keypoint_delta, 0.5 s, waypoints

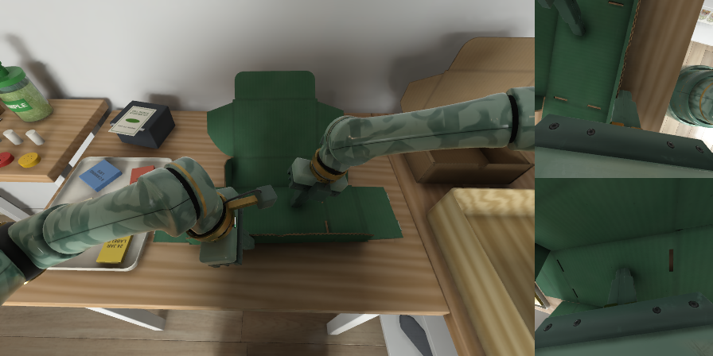R 67 476 306, -36 93 0, 93 36 4, 0. L -38 427 183, 31 94 13, 4 12 -99, 0. Base. Head 0 52. Camera 491, 0 78 62, 100 0 0

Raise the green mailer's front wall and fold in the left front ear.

R499510498502500498502500498 L370554503577458496577458496 B500500500 E499500
